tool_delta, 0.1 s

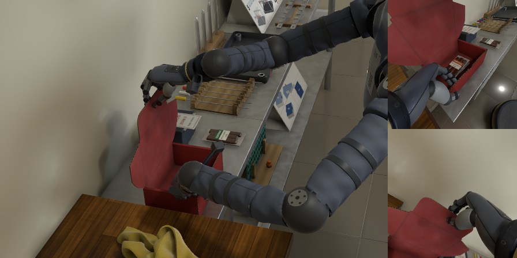R -175 891 1435, -43 89 15, -84 -45 30, 3, tips 15 37 125, 24 55 126, 6 55 125, -10 40 66, -22 39 59. L -63 1107 1304, 34 90 28, 68 -3 -73, 23, tips 15 -28 124, 24 -65 126, 6 -65 125, -10 -40 67, -22 -39 60. Camera 1182, -4 57 82, 100 7 0

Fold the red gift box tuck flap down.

R500500500500500500497t500504499i500497500m500498500r500500500l500500500 L500500500t500500500i499500500m500500500r500500500l500500500
